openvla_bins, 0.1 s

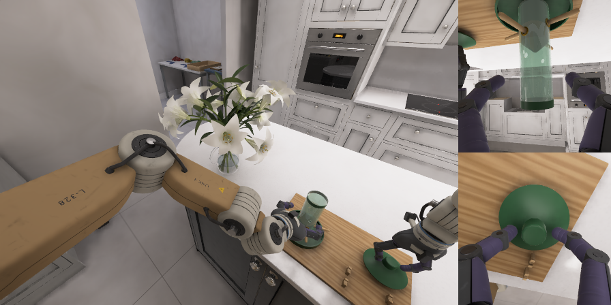R 477 321 497, 0 79 61, 90 27 -35, 44, tips 0 -30 146, 0 30 146. L 225 193 513, 68 11 73, -60 -49 63, 78, tips 0 48 147, 0 -47 147. Base. Camera 624, 0 -79 -61

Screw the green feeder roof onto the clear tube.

128 128 128 128 128 128 45 128 133 128 128 124 128 128 128 128 128 128 128 157 128 128 128 128 128 128 128 128 128
